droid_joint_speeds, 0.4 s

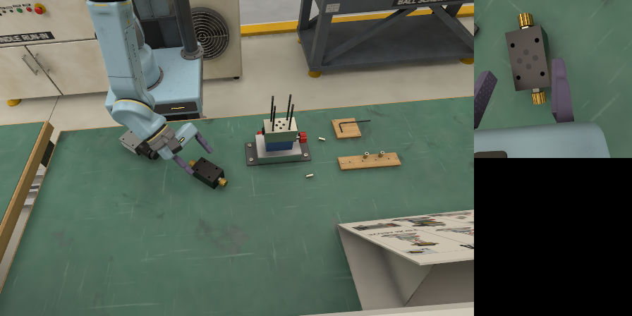R joints -32 33 -19 133 113 46 16, 498 205 70, 44 54 -72, 77 -63 0, 66. Torso joints 473. Base. Camera 873 330 654, -56 -1 -83, 6 100 -5

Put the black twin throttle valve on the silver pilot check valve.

[-0.08, 0.25, 0.00, -0.05, 0.23, 0.16, -0.22, 0.17, 0.000, 0.000, 0.000, 0.000]
